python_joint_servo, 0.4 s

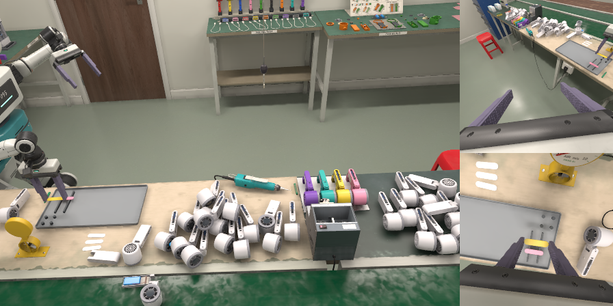R joints 95 65 -86 83 -89 98 -74, 487 -443 828, 1 1 -100, -100 -3 -1, 65. L joints 108 50 -70 117 89 -78 39, 492 111 1045, 60 -38 -71, -54 -84 0, 128. Torso joints 203. Base. Camera 1229 -1410 1752, -5 79 -61, 100 1 -6
right.servo_j([1.658, 1.141, -1.505, 1.443, -1.549, 1.713, -1.299])
right.gripper.move(0.065)
left.servo_j([1.884, 0.877, -1.221, 2.043, 1.548, -1.367, 0.680])
left.gripper.move(0.128)
torso.move(0.203)
base.move(0.000, 0.000, 0.000)

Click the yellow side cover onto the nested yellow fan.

right.servo_j([1.722, 1.114, -1.514, 1.478, -1.516, 1.772, -1.559])
right.gripper.move(0.060)
left.servo_j([1.883, 0.877, -1.221, 2.044, 1.547, -1.367, 0.680])
